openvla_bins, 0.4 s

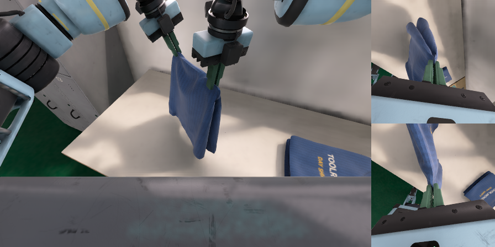R 70 -105 372, -2 58 82, 89 -35 28, 5. L -31 -243 482, 39 48 78, 81 -59 -4, 4. Base. Head 0 52. Camera 1432, 0 -62 -79

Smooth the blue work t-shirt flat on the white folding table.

123 133 128 128 138 141 4 134 128 132 136 140 137 1 128 128 128 128 128
